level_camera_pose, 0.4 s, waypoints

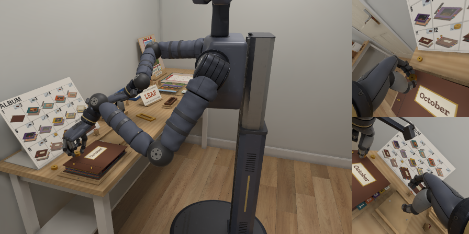R -300 507 1168, -24 97 0, -97 -24 0, 57, tips 15 11 124, 23 82 125, 6 83 125, -10 40 66, -21 39 60. L -396 560 949, -1 100 1, 88 0 47, 17, tips 16 -31 124, 24 -63 125, 6 -63 125, -10 -40 58, -21 -40 52. Base. Camera 1436, 0 40 92, 100 1 0
R425627542476597500403476500057t500500500i500500500m500500500r500500500l500500500 L401640487499600501588500547017t500500500i500500500m500500500r500500500l500500500 B500500500

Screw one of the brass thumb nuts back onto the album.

R425627542476597500403476500056t500501499l500500499 L411640477499600500570500572002t502487496i499506498m500505498r500499499l501500500
